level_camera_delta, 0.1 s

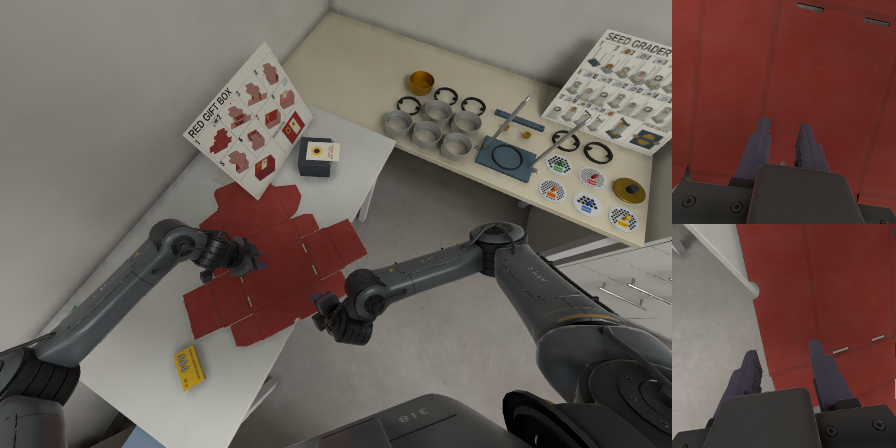R -47 743 40, -38 90 22, -41 -38 83, 50. L -233 748 172, 23 97 11, 44 0 -90, 28. Base. Camera 807, 0 93 36, 100 0 0

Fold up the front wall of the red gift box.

R500504499501500501500 L500503500500500500500 B500500500
